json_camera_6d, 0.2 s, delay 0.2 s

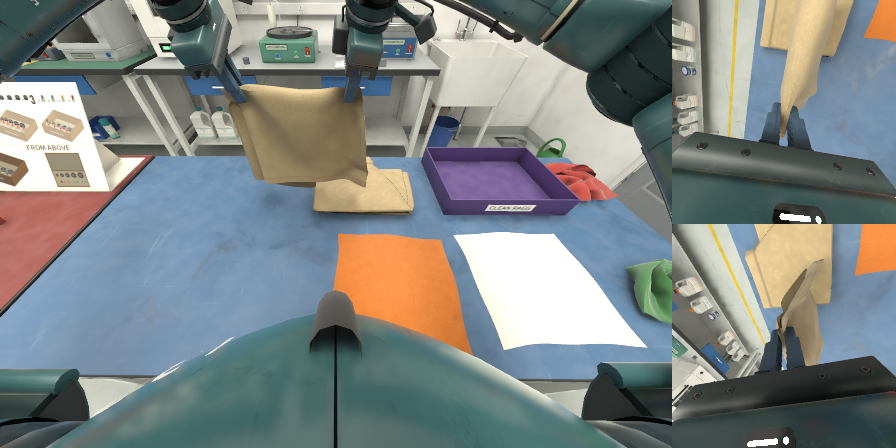R 27 -254 433, -14 31 94, -1 95 -31, 8. L -184 -252 428, 16 31 94, -1 95 -31, 11. Base. Head 0 49. Camera 471, 0 -66 -75
{"right": {"position": [0.027, -0.254, 0.433], "rotation": [0.990, 0.051, 0.133, -0.007, 0.949, -0.314], "gripper": 0.008}, "left": {"position": [-0.184, -0.252, 0.428], "rotation": [0.988, -0.039, -0.151, -0.011, 0.949, -0.314], "gripper": 0.011}, "base": [0.000, 0.000, 0.000], "head": [-0.001, 0.851]}

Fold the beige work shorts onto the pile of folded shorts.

{"right": {"position": [0.074, -0.281, 0.456], "rotation": [0.990, 0.031, 0.139, -0.007, 0.985, -0.175], "gripper": 0.005}, "left": {"position": [-0.138, -0.279, 0.450], "rotation": [0.987, -0.021, -0.158, -0.008, 0.984, -0.178], "gripper": 0.006}, "base": [0.000, 0.000, 0.000], "head": [-0.004, 0.851]}
